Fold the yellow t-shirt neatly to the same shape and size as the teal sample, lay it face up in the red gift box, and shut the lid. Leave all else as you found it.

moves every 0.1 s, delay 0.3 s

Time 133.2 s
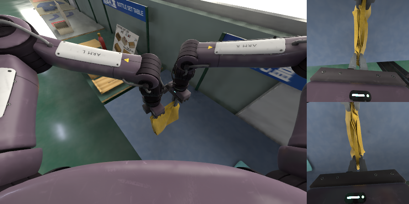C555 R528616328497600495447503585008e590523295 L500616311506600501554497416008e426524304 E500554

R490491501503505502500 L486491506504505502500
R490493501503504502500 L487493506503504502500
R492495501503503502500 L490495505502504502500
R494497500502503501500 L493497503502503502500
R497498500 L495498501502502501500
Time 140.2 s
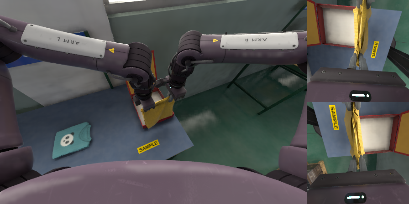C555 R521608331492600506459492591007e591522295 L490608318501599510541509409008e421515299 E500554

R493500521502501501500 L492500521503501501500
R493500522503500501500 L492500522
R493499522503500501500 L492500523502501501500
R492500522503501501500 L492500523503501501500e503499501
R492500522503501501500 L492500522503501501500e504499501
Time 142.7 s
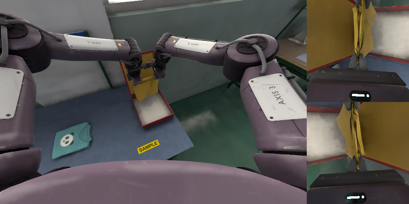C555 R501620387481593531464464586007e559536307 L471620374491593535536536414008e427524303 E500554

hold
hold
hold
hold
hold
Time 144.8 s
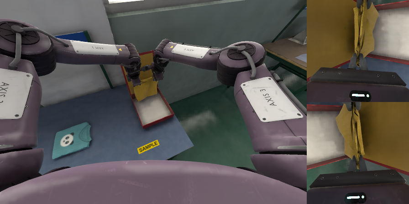C555 R500626390483592535470461587007e556540308 L469626379492592538531538413008e427527304 E500554

R504506492501500501500 L503506491e497511502
R505506490502499500500 L504506488502499501500e500509502
R505505489502498500500 L505505487
R506504488502499501500 L506504487502499501500
R506504486502499501500 L506504486502498501500
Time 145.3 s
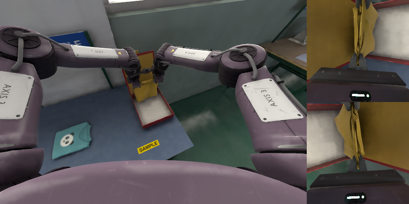C555 R501629387482591537471460587007e561541308 L470629377492591540529541413008e425530305 E500554

R506504485502499501500 L507505484502498501500
R506504485502499501500 L507504483502499501500
R506505485502498501500e512500498 L506505483502499501500
R506505485 L506505483502499501500
R506505485502499501500 L506506484502499501500
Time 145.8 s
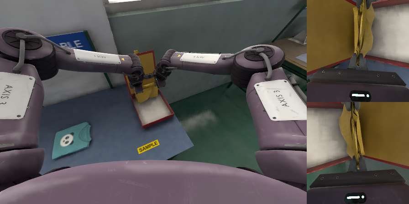C555 R504632381480590540469456584007e570541306 L473632369490590543531544416008e425531305 E500554

R506507485502499501500 L506507485502499501500
R507508485502499501500 L506508484502500501500
R506508486502499501500 L506508485503500501500
R506509485502500501500 L505509485503499501500e510505503
R505509485502500501500 L505509485502499501500
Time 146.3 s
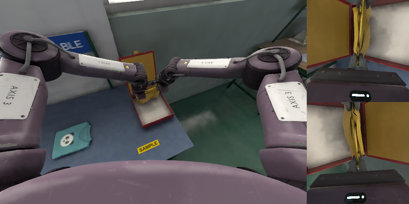C555 R507635374478588542468453582007e576541305 L476635362488588546532547418008e427533306 E500554

R506510486502499500500 L506509485
R505510486 L506510485502499501500
R505511486501499501500 L505511486
R505511487e506505498 L505512486
R506512487502500500500e504505499 L505512486501500501500
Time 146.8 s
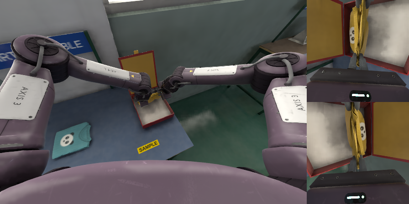C555 R510641367477586545468450580007e583543303 L479641354486586549532550420008e430535307 E500554

R504512488502500500500e503506499 L505512486502499501500
R504513488501499501500 L504512487
R505512488 L504512488
R504513488 L504513489
R503512490 L503513490
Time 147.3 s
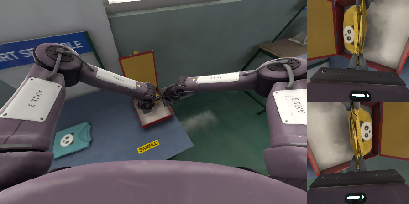C555 R513649360475585547467447579007e588547301 L482649347485585551533553422008e436542309 E500554

R504512491 L503512490
R503511491 L503511491
R502510492 L502510493501500500500
R501508494 L501508494
R501505496e502510498 L501506495
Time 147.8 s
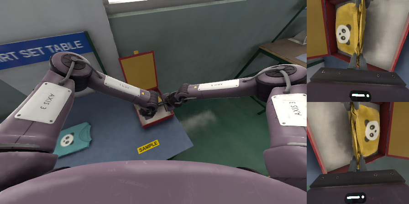C555 R515655355475585547467447578007e590550300 L484655342484585551533553421008e439546309 E500554

R501503497e504511497 L500503497e504501500
R500501498 L500501498
hold
hold
hold
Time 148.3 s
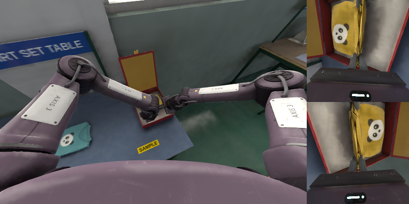C555 R516659353475585546467447578007e591554299 L485659340485585551533553422008e441549309 E500554

hold
L499499499
R498499499 L498499499
hold
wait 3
R500501498 L500502498
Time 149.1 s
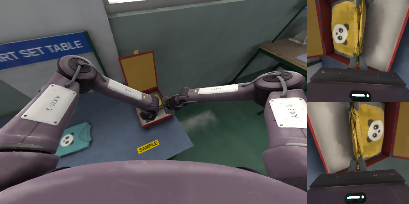C555 R515659353475585546467447578007e591554299 L485659340485585551533553422008e441549309 E500554

R501504497 L500504497e497508501
R502506495 L501506495e496513500
R502507494 L501507494e497513500
R501507494 L501507494e500511499
R501507494 L501507494e502509499
R501506495 L502506495e504505500
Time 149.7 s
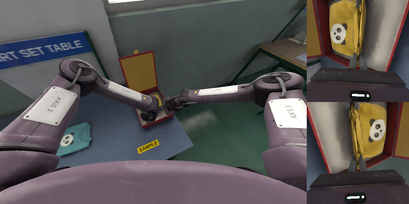C555 R516661352475585547467447578007e591555299 L485661339485585551533553422008e440552309 E500554

R501505495 L501505495
hold
R500500499
hold
hold
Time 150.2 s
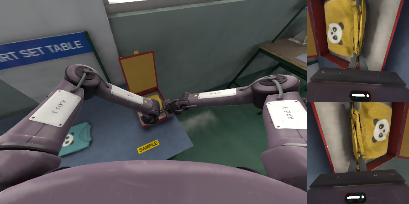C555 R517665350475585546467447578007e591557298 L486665337484585551533553422008e441556309 E500554

R500499499500500500514 L500500499500500500513
hold
hold
hold
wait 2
L499499499
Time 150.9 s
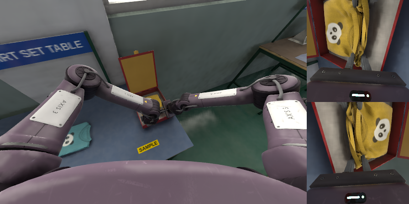C555 R517665350475585546467447578021e592557298 L486665337484585551533553422021e441556309 E500554

R499499498500500499500 L499499499499500499500
R499499498499500499500 L499499498
R500499497498500499500 L500499497498500499500
R501500496497500498500 L501499496497500499500
R501499495496500498500 L501499496496500498500
R502499495495500498500 L501499495494500497500
R502499495494500497500 L501499494494500497500
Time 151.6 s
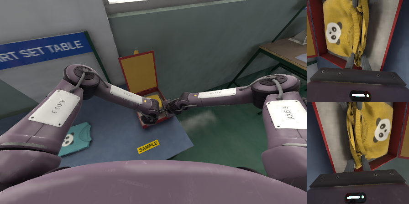C555 R517665349476586545466450580021e591557299 L486665336485586549533551420021e440556309 E500554

R501499494493500497500 L502499494494500498500
R501499494493500497500 L502500494493500497500
R502500493493500497500 L501500494493500497500
R502500494493500497500 L501500493492500497500
R501499494492500497500 L502499493492500497500
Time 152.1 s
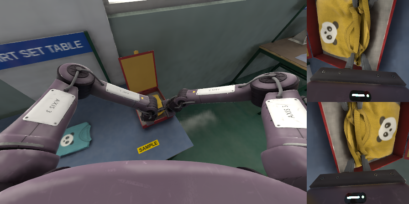C555 R518664347479591536465459584021e589556300 L487665334489591540535541416021e437555309 E500554

R501498494493500497500 L502498494493500497500
R502496494494500497500 L502497495494500497500
R502493495496500498500 L501494495496500498500
R501491496498500499500 L500490496
R501488496498500499500 L501487496499500499500e500491500
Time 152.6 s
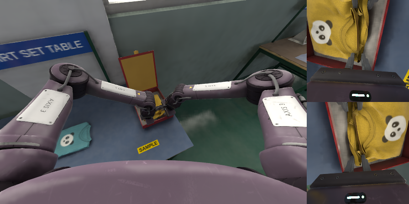C555 R520664344485596522463474589021e585554302 L489665331495596526537526411021e432554308 E500554

R500484496 L501485496
R501482497499500499500 L500483497499500500500
R501483497e499488501 L500482497498500500500
R500482497499500499500e500489501 L501482497498500499500
R500481496498500499500 L500481496
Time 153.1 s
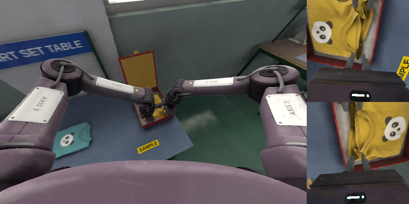C555 R520659342487597518462478590021e586551302 L489659329497597523538522410021e430550308 E500554

R501481497 L501480497499500499500
R501481497499500499500 L500481496
R500482497499500499500 L500483497499500500500
R500485497499500500500 L500486498
R500490498499500500500 L500490499499500500500
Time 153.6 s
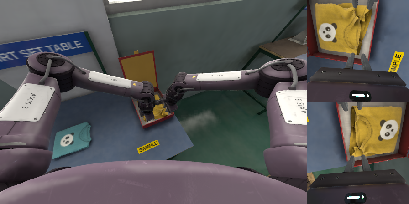C555 R521649341488598516462481590021e588545301 L490649328498598520538519409021e427545308 E500554

R500493499 L500493498
R500496499 L500496498
hold
hold
hold
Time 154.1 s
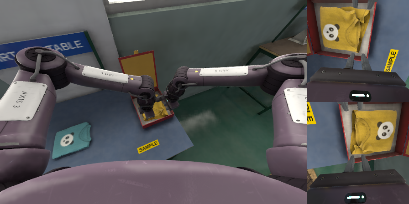C555 R521642340489598514462482591021e589542300 L490642327498598518538518409021e426541307 E500554

R499502501499500500523 L499502500499500499521
R498504503499500499500 L498505501
R496508505498500499500 L496508503498500499500
R495511507497500499500e482504508 L496510504497500499500
R495512509497500499500 L496512505497500499500
R495511510498500499500 L496512505497500499500
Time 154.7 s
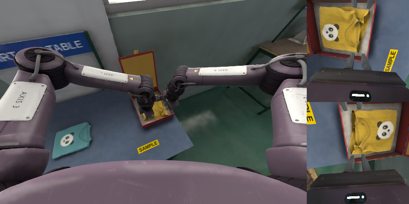C555 R520643341489599513462484591021e587543301 L490643328499598517538516409026e425542307 E500554

R495512508497500498500 L496513504497500498500e499506500
R496512508497500498500 L496512504498500498500
R496512508498500499500 L496512504498500499500
R496512508498500499500 L496511504497500499500
R497509506498500499500 L497509503
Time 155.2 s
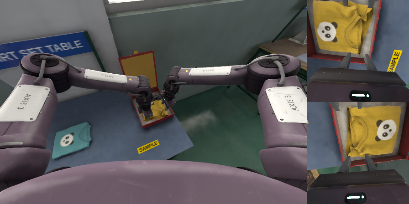C555 R518650346491599507461490592044e579546305 L488650331501599511538510408042e424546307 E500554

R497505504 L498505502499500499500
L499502500
R500500499500500500500
hold
hold
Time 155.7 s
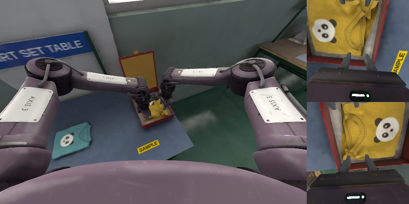C555 R516656351493600503461494592044e571549306 L486656333503600507538506408042e424549306 E500554

hold
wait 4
R501503499499500500500 L500502499499500500500
R501506499 L500506499
R500509499499500499500 L499509499498500499500
R499511499498500499500 L499510499
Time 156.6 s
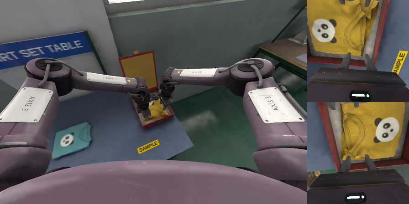C555 R516656351493600503461495592044e571550307 L486656333503600507538505408042e424549307 E500554

R499512499498500499500 L499511499498500499500
R500512499498500499500 L499511498498500499500
R500509499 L499509499
R500507499499500499500 L500507499499500500500
R500503499
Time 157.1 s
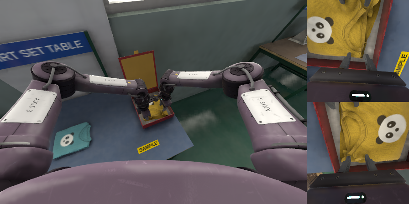C555 R516661351494600500461498592044e567553307 L486661333504600504538502408042e424552307 E500554

hold
hold
hold
hold
R500500499500500500490 L500500499500500499460
R500500499500500500490 L500500499500500499460
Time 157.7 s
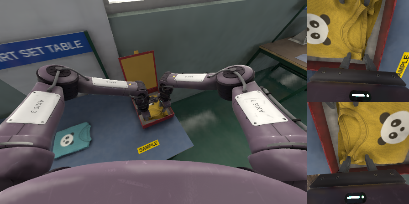C555 R516665351496600498461500592044e565556307 L486664333505600502538500408042e425554307 E500554

R500499498500500500490 L499499499500500500460
L500499499
R500499499500500500490 L500499499500500500464
R500499499500500500490
R500499498500500500490
R501499499500500500490
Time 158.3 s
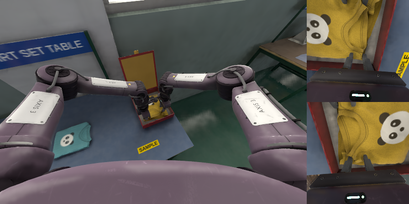C555 R516665351496600498461500592034e565556307 L486664333505600502538500408022e425554306 E500554

R501499499500500500490
R500500498500500500493
R500500498500500500495
hold
hold
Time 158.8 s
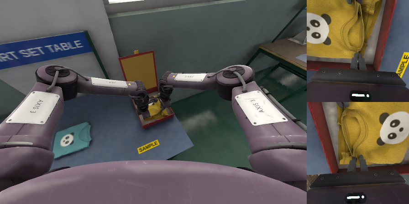C555 R516665351496600498461500592006e564556307 L486664333505600502538500408002e425554306 E500554

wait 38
R501499497 L501500497
R502499495 L502500495
R503500494 L502500494
R503500494 L502500495
R503500493 L502500495
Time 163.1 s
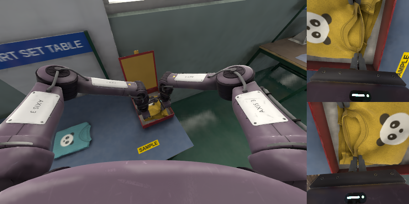C555 R516665350496600498461501592004e565556307 L486665332505600502538500408002e425555306 E500554

R502500494 L502500495
R501500496
hold
hold
hold
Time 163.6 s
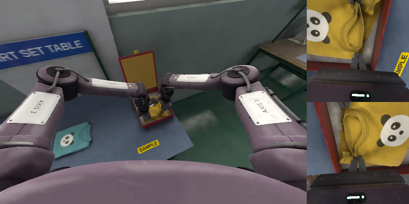C555 R517665348496600498461500592004e567556307 L487665331505600502538500408002e425555306 E500554

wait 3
L501500498
hold
hold
L500499499
hold
R501499498
R501498498502500501500 L500498499502500501500
R500497499504500502500 L500497499504500502500
R501495499507500503500 L501495498507500503500e506494502
R502493498509500503500 L500493498509500504500
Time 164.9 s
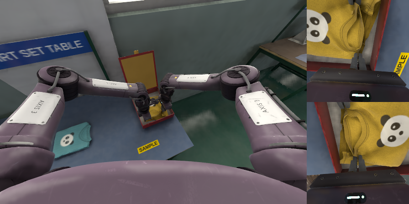C555 R517665348496600498461500592004e568556307 L487665330505600502538500408002e425555306 E500554

R502493498510500504500 L500493497510500504500
R500494498511500505500 L501494497511500504500
R500494498512501505500e521497493 L501495498512500505500
R501495498512500505500e519497493 L500496498512500506500
R501496498512500505500 L500497497512500505500
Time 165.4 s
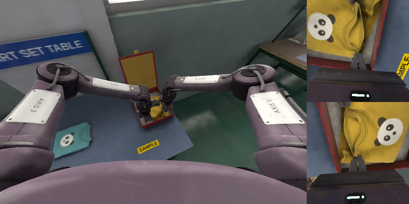C555 R518662348489599513461484591004e580553304 L487662330499599517538516409002e427552307 E500554

R500496498512500505500 L500497497512500505500
R501497497511500505500 L500497497512500505500
R501497497511500505500 L500497497512500505500
R501497497511500505500 L500497497511500505500
R501497497510500504500 L501498497510500504500
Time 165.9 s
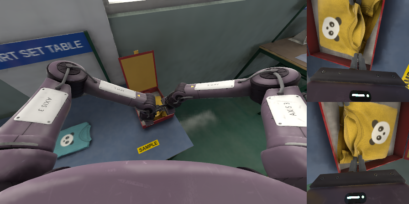C555 R518660347481593533464462585004e588553300 L487661329491593537536537414002e433553308 E500554

R500498497507500503500 L500499498507500503500
R500498498505500502500 L499499498505500502500
R499499499e504505497
L499499499e504497500
Le503496500
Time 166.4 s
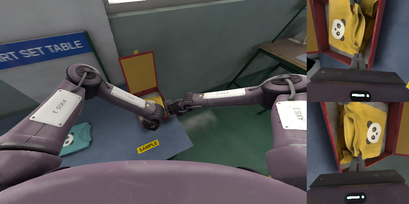C555 R518659346474583549468444577003e596555296 L487660328484583554532556423002e444556309 E500554

hold
hold
hold
L498500499
R498499499 L497500499
